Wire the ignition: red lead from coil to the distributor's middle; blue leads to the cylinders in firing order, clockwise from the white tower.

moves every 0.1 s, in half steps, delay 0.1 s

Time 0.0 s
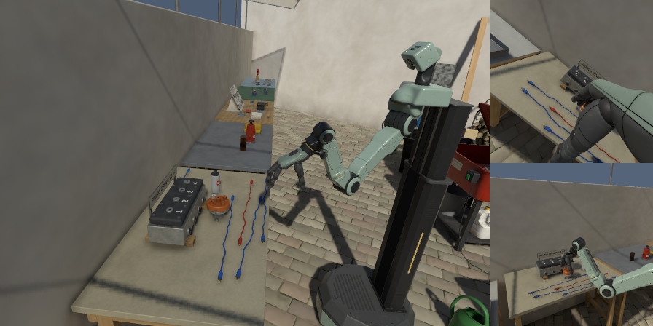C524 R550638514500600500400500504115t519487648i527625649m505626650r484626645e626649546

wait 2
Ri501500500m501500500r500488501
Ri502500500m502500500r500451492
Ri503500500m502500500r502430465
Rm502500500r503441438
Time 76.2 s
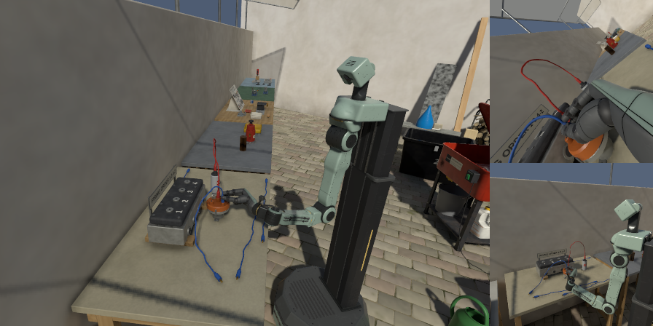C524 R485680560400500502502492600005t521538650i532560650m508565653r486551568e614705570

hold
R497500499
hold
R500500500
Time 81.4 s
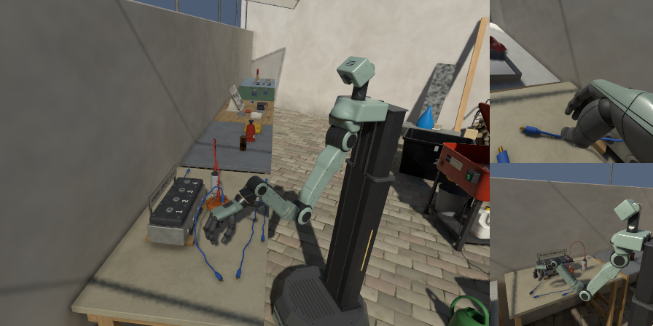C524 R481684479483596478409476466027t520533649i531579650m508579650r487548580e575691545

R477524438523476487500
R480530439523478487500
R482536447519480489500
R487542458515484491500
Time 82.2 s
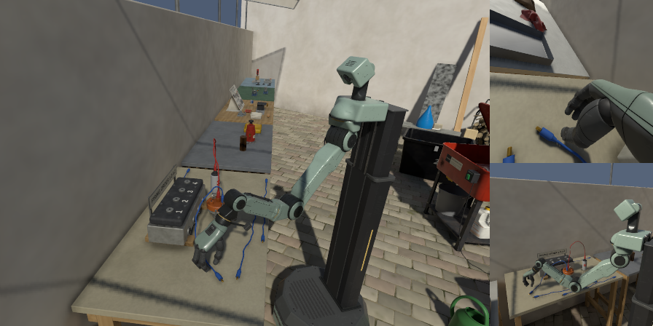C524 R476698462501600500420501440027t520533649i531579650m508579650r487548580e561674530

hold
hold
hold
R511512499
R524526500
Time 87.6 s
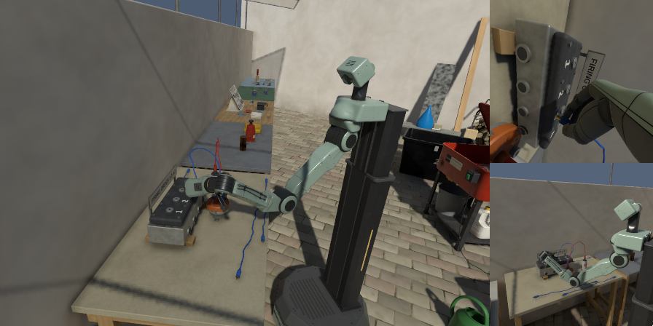C524 R452662545494540591401509489010t519540649i530569650m509569650r487551567e552669535

R449486595536510510500
R450490596534510511500
R450494596530510508500
R452498591526508508500
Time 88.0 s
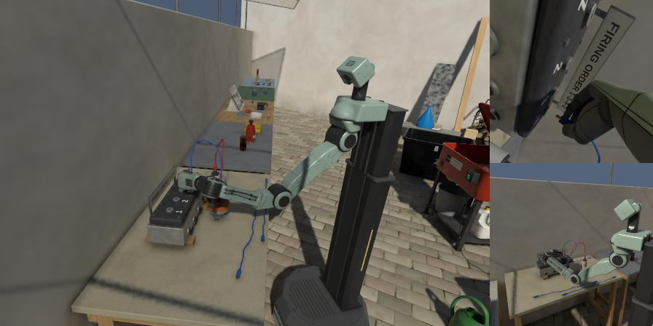C524 R441659566501516599400503500010t519540649i531569650m509569650r487551567e548668541

R460506579521506508500
R467516562518504505500
R480524538
R492528515504500500500
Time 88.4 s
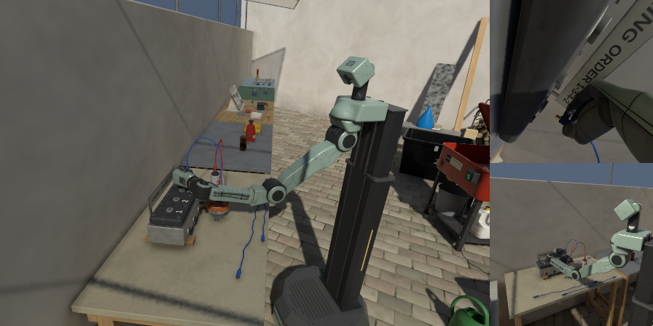C524 R433660581506502600400499506010t519540649i531569650m509569650r487551567e542664548

R499518503
R500506500501498502500
R500500500
hold
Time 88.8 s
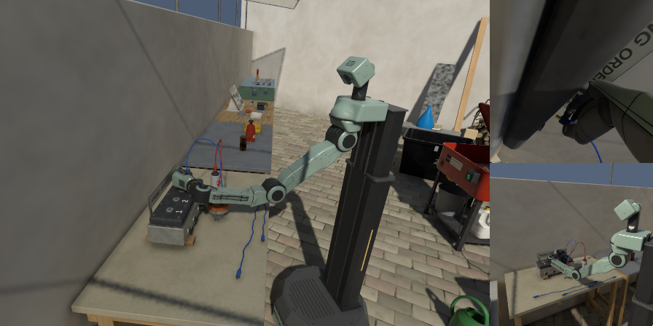C524 R433663582505501600400498505010t519540649i531569650m509569650r487551567e542665549

Rt502518494m499490495r500501500
hold
hold
R498510501497500499500
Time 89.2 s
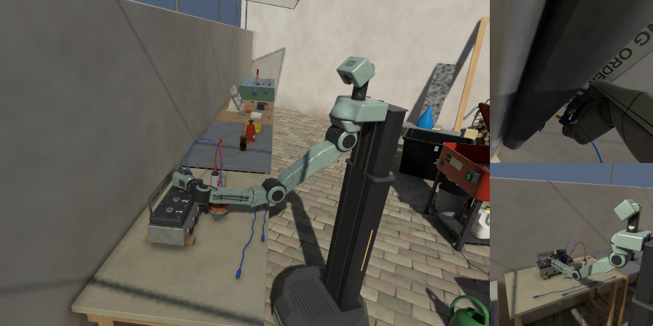C524 R433663582505501600400498505010t520540649i530569650m509569649r487552567e542665549

R496520502495500498500
R498520501
R500514500
R500510500
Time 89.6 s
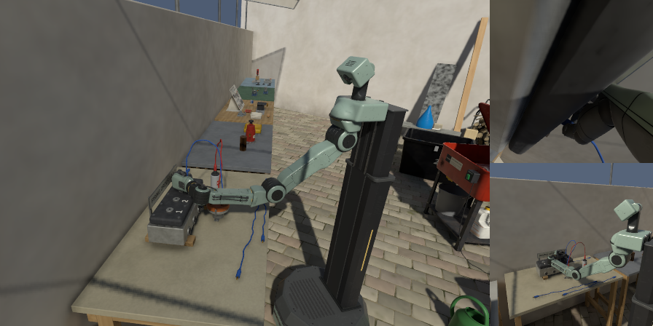C524 R432667582505503600400499505010t520540649i530569650m509569649r487552567e542664549

R500506500
R500504500
R500504500
hold
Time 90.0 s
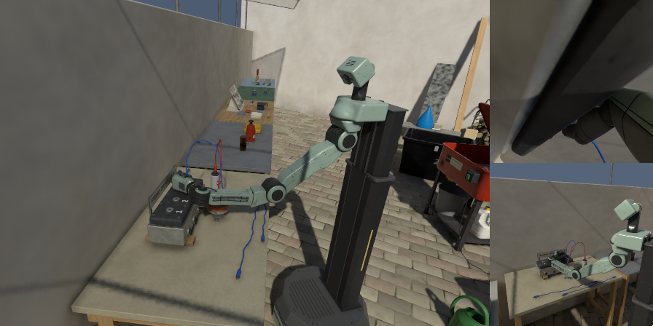C524 R432668582505503600400499505010t519540649i530569650m509569649r487552567e542664549

hold
R502510499t503528489i498486494m498486493
R506516499t505536484i497482492m498482490
R506524499t505537484i497481492
R504532500m500481490
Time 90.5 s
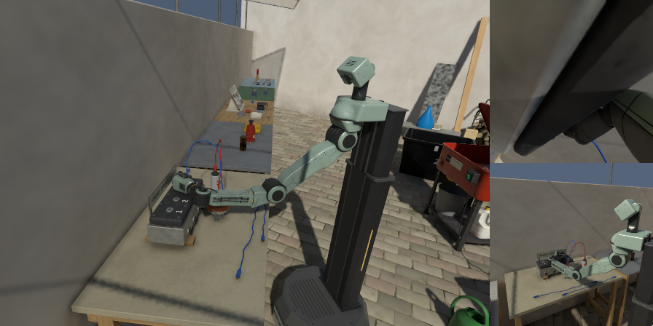C524 R433669582505503600400498505009t519541648i531569650m507569649r487552567e542665549

Ri496480491
R503518501t506538483i495481492m499482491
hold
R504514503
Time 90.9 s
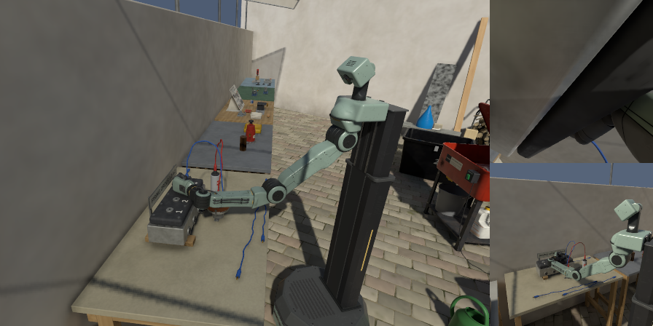C524 R433670582504502600400498505007t516542648i532568650m510568648r487552567e542665549

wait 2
Rt510537483
R504514503t510539481i496480491m497482491
R504522503t511540481
R504526505i495480491
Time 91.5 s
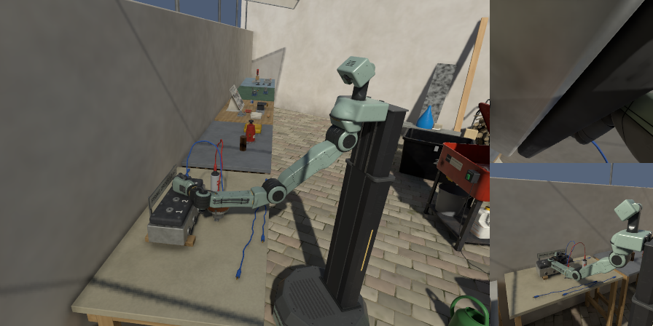C524 R433671582504502600400498504006t516542648i532567650m507568649r487552567e542665549

R504524505498502496500t509540481
R503522505
R503520505
hold
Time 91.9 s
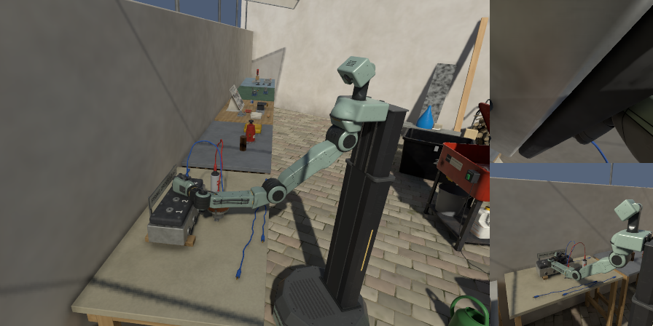C524 R433671582505502600400497505006t514543648i531568650m505568649r487552567e542665549

hold
R501508502t510537483i496481492m502483492
R500500500t507526490i497487495m501488494
R500500500t502509497i499496498m500496498
Rt499500500i501500500m498500500
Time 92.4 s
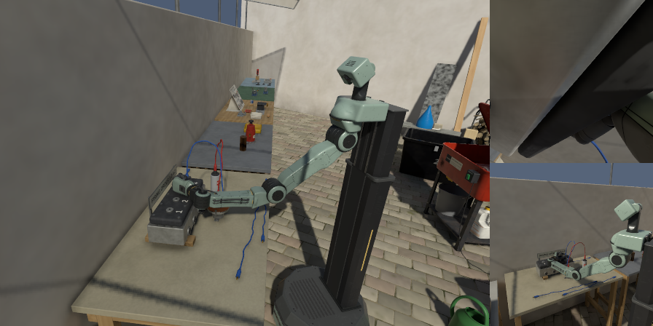C524 R433671582505503600400498505006t516542648i531568650m508568649r487552567e542665549

Rt499500500i500501500m499501500
Rt499500500
Rt500500499i500501500m499501500
Rt500498499i500503499m499503499
Rt502494500i500508500m500508500r500499503
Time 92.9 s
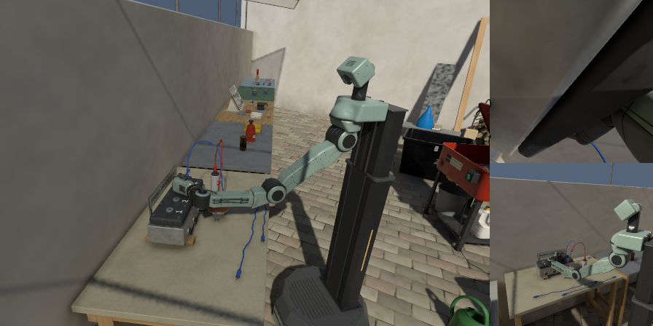C524 R433671582505503600400499505011t514540648i531570650m505570649r487552567e542665549

Rt503494501i500509500m502509501r500499506
Rt504497501i500508500m503505501r500499506
Ri500502500m502501500r500499507
R500498500i500499500m501499500r500499505
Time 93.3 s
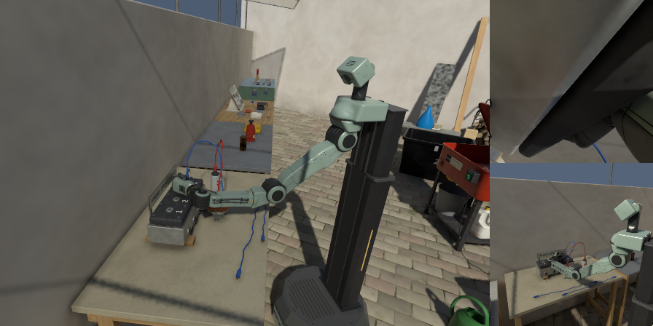C524 R433671582505503600400499505025t517534649i531579650m507578650r487551573e542665549

R500494500501500502500m501499500r500498505
R499488503502500508500t501500500
R496482506503500512500
R495480509502500508500
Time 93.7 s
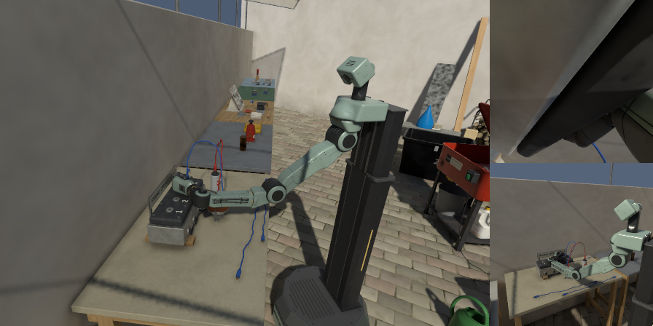C524 R433669582505503600400496505024t519535649i531578650m508577649r487548579e542665549

R497478508
R498486505
hold
R500500500
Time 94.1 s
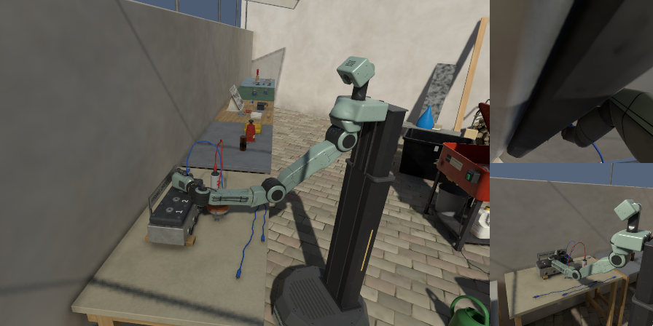C524 R432665583505502600400493505024t519535649i531578650m508577649r487548579e542664550

Rt500502500m500499500
Rt500505500i500497500m500496500
Rm500496500
Rt500499500i500496500m500496500
Ri500496500m500496500
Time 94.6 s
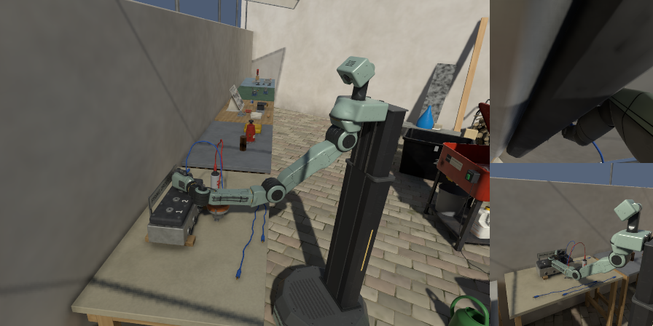C524 R432665583505502600400493505018t519537649i531576650m508574650r487548579e542664550

Ri500496500m500496500
Ri500496500m500495500
Ri500496500m500495500
Ri500496500m500495500
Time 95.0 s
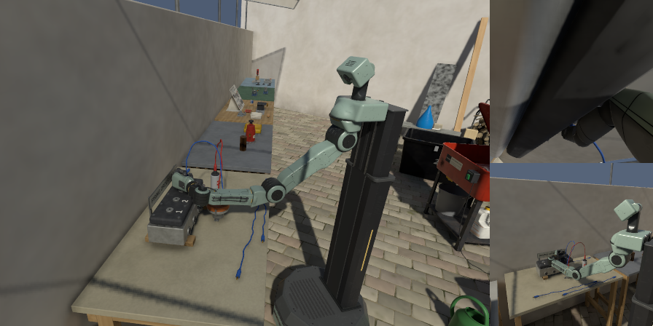C524 R432666583505502600400493505016t519535649i531571650m508569650r487548579e542664550

Rt500501500i500496500m500495500
Ri500498500m500495500
Rt500501500i500501500m500495500
Rm500494500
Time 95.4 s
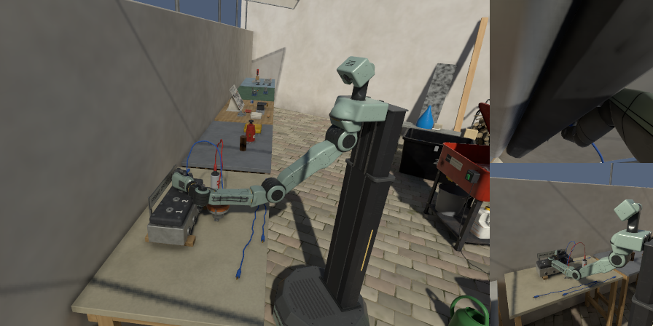C524 R432665583505502600400493505012t519535649i531567650m508564650r487548579e542664550

Rt501507498i499497499m500498498
Rt501510498i499495499m499497497r500500497
Rt501511498r500500496
R500500500t501509498
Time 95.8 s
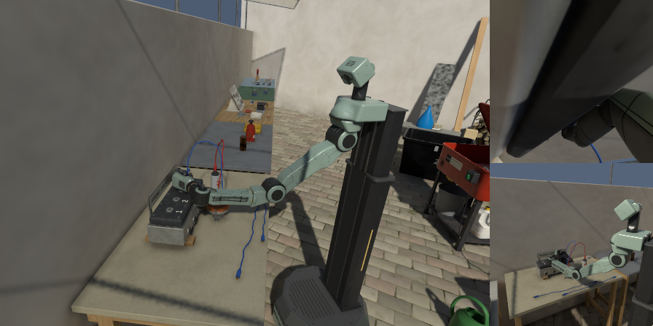C524 R432665583505502600400493505010t519536649i530566650m508562650r487548579e542664550

Rr500500497
Rr500500497
Rr500500497
Rr500501497
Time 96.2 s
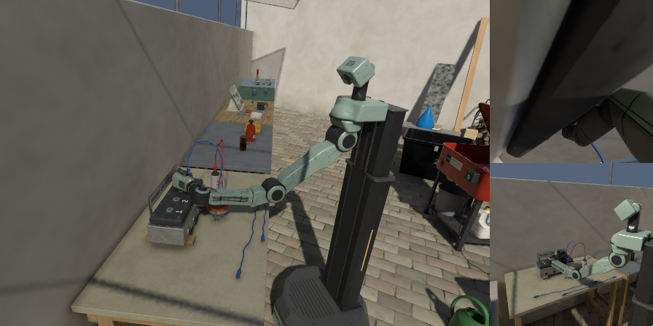C524 R432665583505502600400493505009t519537649i530567650m508563650r487548574e542665550

Rt501510498i499496499m500495498
R500504500t502517495i499492497m499492496r500502499
R502510499t503525492i498488496m499488494r500501498
R502518499t504528491i498487495m499487493r500501498
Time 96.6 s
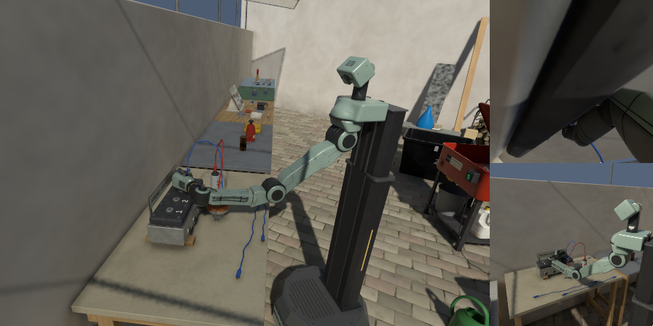C524 R432665583505502600400493505008t518537649i530566650m508563650r487550571e542665550

R502526499500500500500t505532488i497485494m499485492r500501498
Rt506537485i496481492m497482490r500501498
R498522501t506542481i495479490m496480488
Rt507547478i494476489m494478487
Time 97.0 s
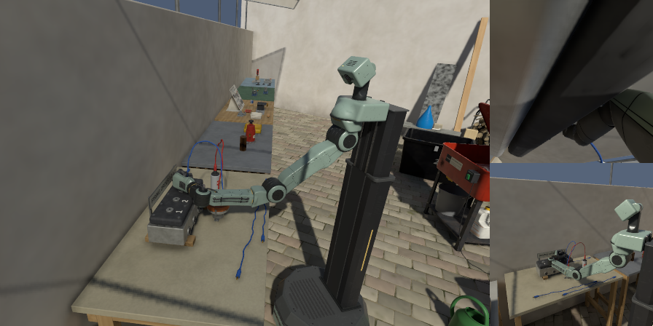C524 R433666583505501600401491505006t518538649i531566650m511562650r487551569e542664550

Rt509551474i495474488m495475485
Rt510550474i496473487m497475484
Rt509550473m496473483
Ri493472487
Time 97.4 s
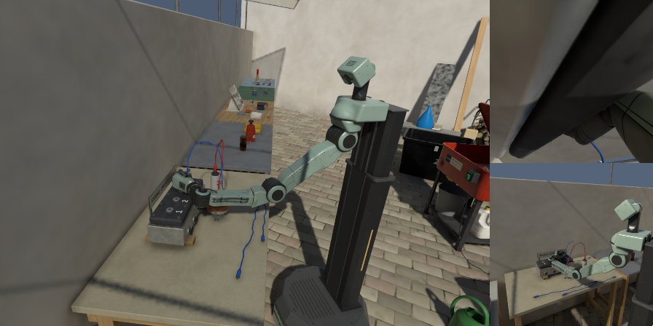C524 R432667583505501600400492505005t517540648i532566651m509562651r487551568e542665550

hold
R499510503t508544479i495475489m497476486r500501499
R500506504t507538485i496478491m497479489
R500500504t506531489i497481493m498483491
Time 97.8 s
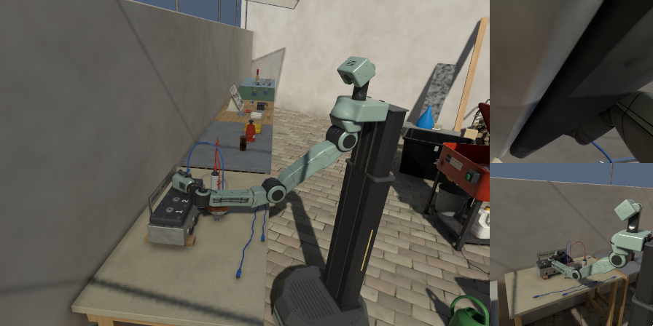C524 R432667583505502600400492505005t517540648i530566651m508562651r487552568e542665550

R502496504t504526492i495485495m498486493
R504496503t503524493i492487496m498488493
Rt504522494m499488494
Rt504521494i496487495m499489494
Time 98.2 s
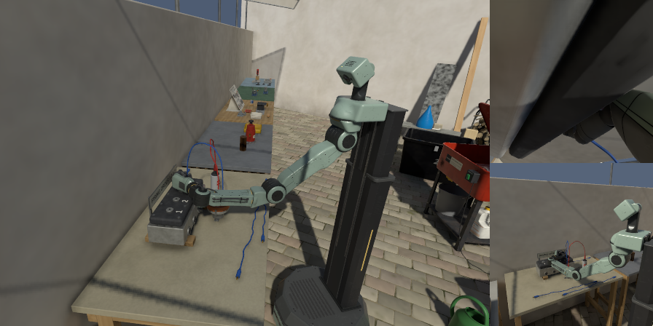C524 R432666583505502600400493505006t518539650i533566652m508561652r487552567e542665550

Rt503520494
Rm498490494
Rt503519495i497488496
hold
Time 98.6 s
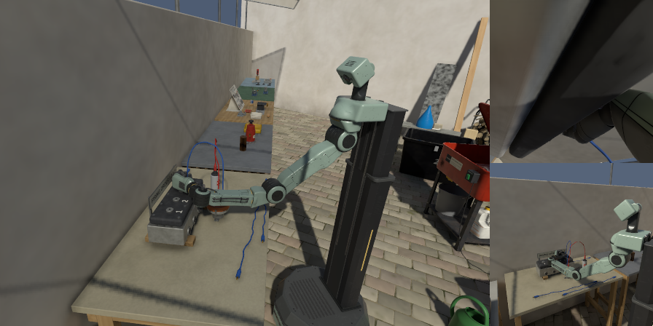C524 R432666583505502600400493505006t518539650i532566652m508562652r487552567e542665550

R501494506
hold
Rt503519495m499490495
hold
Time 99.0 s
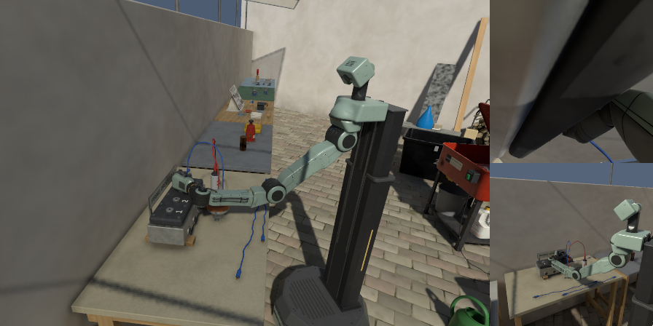C524 R432666583505502600400493505006t518538650i532566652m508562652r487552567e542665550

hold
Rt503518495
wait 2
R503498505i497489496m500491495r500499501
R503500505t502511497i498497498m500499497r500498504
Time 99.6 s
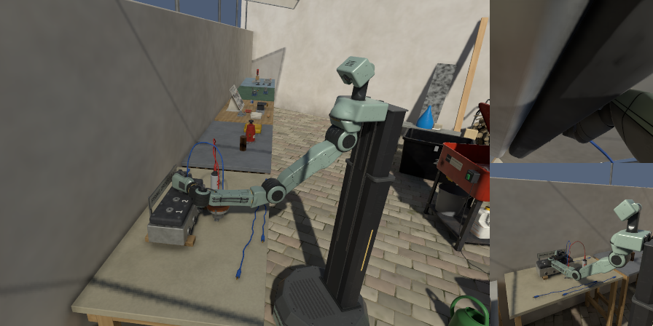C524 R432666583505502600400493505006t518538650i532566652m508562652r487552567e542665550

Rt502501498i499507499m500510498r500498506
R501500502t502495499i499512499m500516498r500497509
R498494481i500515500m500515499r500498508
R497488455t501494500i499508499m500509500r500499506
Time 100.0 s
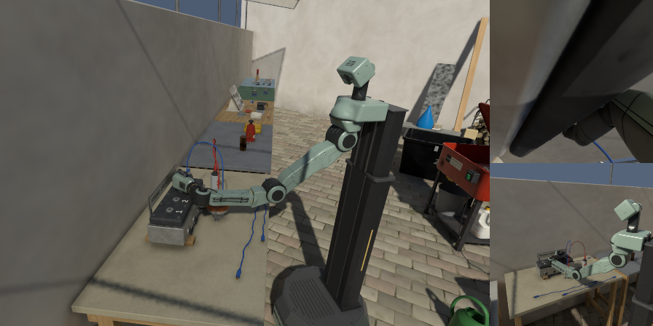C524 R432666583505502600400493505019t519537649i531574651m508574650r487549575e542665550

R501466436498500501500t500498500i499502499m500502500
R512450430494500501500
R533462443487500501500i500499500
R555486457483500501500
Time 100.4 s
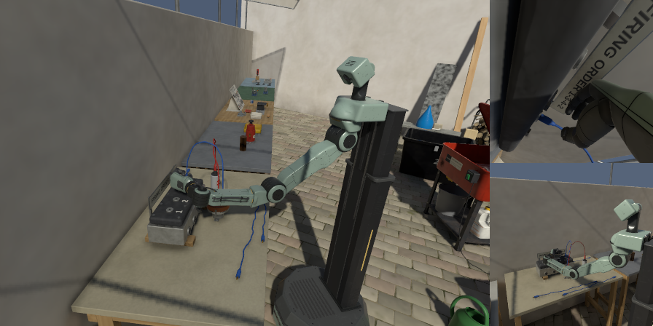C524 R435658568505507600400492505027t519533649i530579650m508579650r487548579e542661542

R569502463481500502500
R580510463478500501500
R588516461474500501500
R592520461470502503500
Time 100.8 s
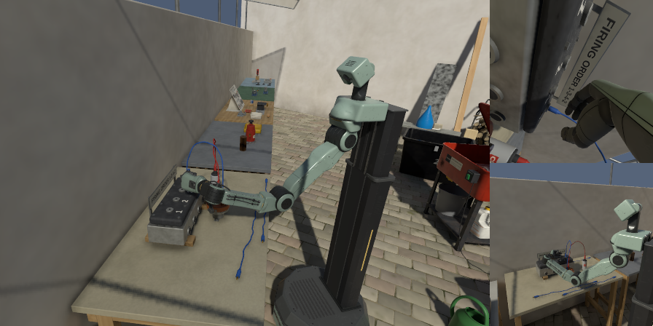C524 R452661559503524597400492505027t519533649i531579650m508579650r487548579e553673540

R596522464468502502500
R594522465468500502500
R595522466466502503500
R595524473463502502500
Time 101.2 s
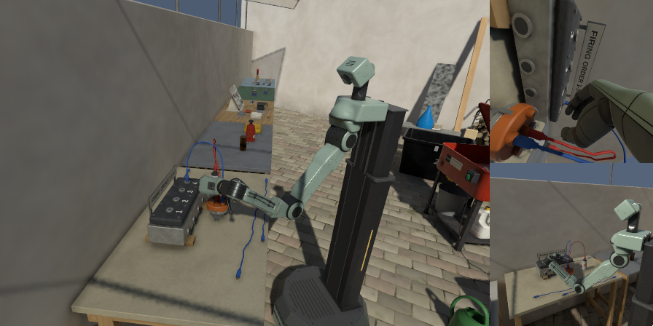C524 R470666552501544590401491506027t519533649i531579650m508579650r487548579e562680540

R594528484462502500500
R593530505464504499500
R588534527465504501500
R577536550463504502500
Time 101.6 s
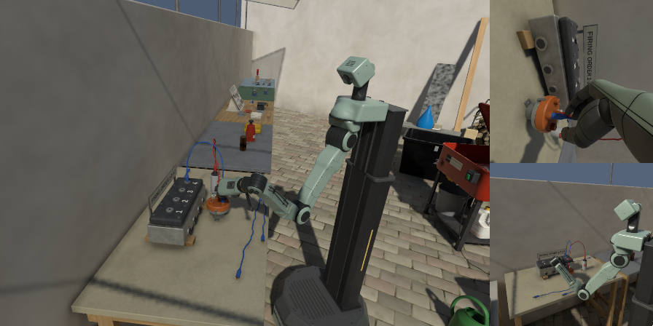C524 R491673550501567574401492508027t519533649i531579650m508579650r487548579e573689543

R564534570462506500500
R553532585462506500500
R545532591464506499500
R541530591467506500500
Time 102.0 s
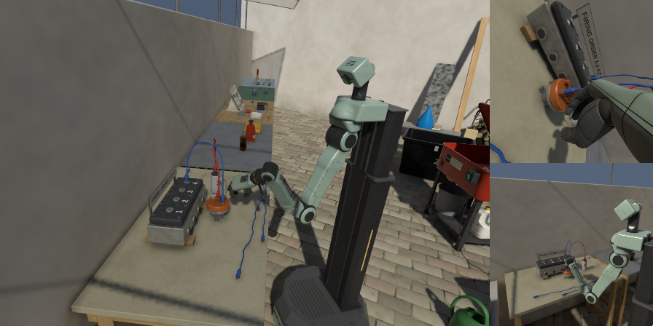C524 R504681565502585552401494512027t519533649i531579650m508579650r487548579e583697556

R536526587470504501500
R535522579472504502500
R533520575475504503500
R531518571477504502500
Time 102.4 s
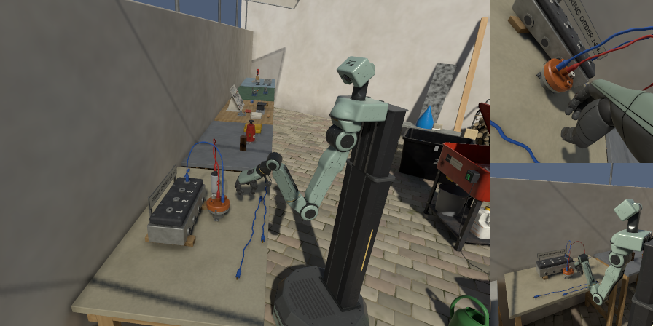C524 R512687582502595531401497516027t519533649i531579650m508579650r487548579e591701569

R531516567480504500500
R532512564480504500500
R532510564481502502500
R533510566483502501500
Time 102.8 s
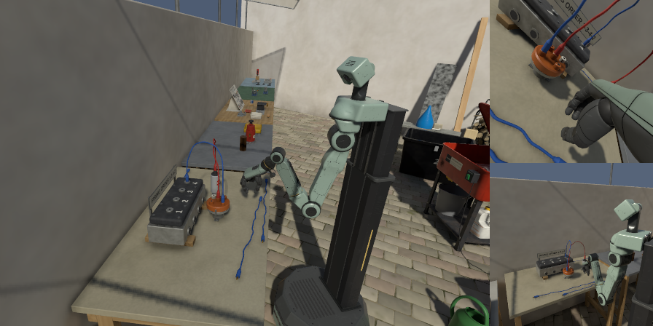C524 R519691596501599515402499519027t519533649i531579650m508579650r487548579e598703577

R533508566485502501500
R532510562487502501500
R529520557487502501500
R521526541491502500500
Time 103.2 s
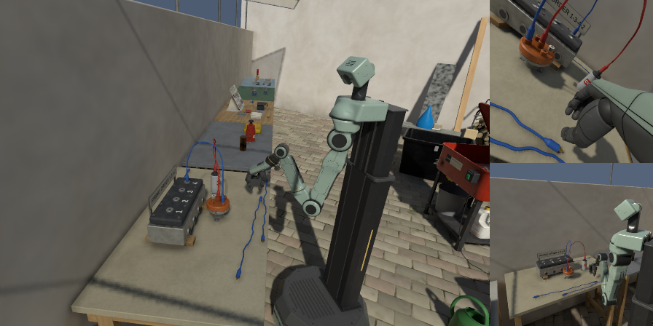C524 R527694611500600502402500520027t519533649i531579650m508579650r487548579e604704583

R510530522
R503522505
R500510500
hold
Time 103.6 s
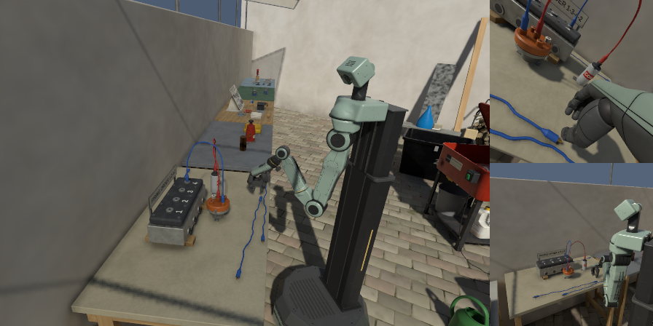C524 R528698614500600500402500520027t519533649i531579650m508579650r487548579e607704582

hold
R500500500
hold
hold
R507510492
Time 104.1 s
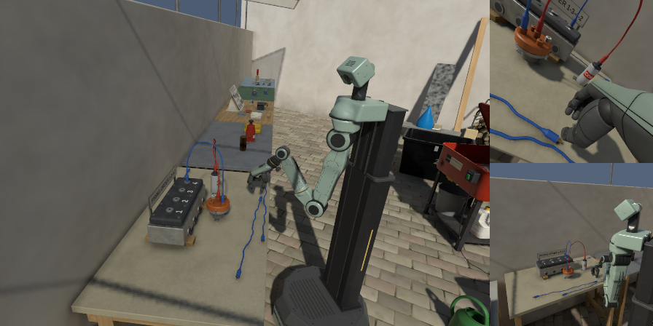C524 R528698614500600500402500521027t519533649i531579650m508579650r487548579e607704582

R514520487
R518526483
R519528480
R511534486
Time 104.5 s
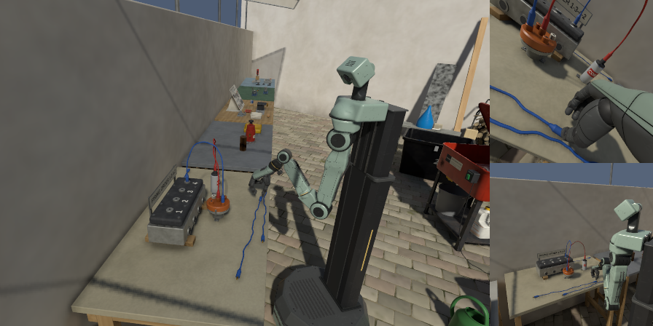C524 R531703611501600500402500520027t519533649i531579650m508579650r487548579e613705578

R502536495
R482524500498500501500
R466510503
R459502506
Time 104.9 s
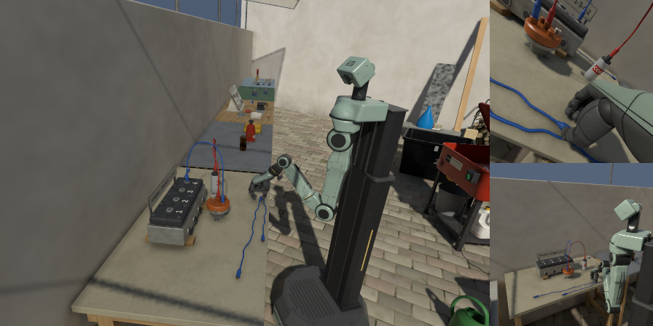C524 R530709610500600500402500520027t519533649i531579650m508579650r487548579e618705575

R461500505
R472492502t500501500
R487486500
hold
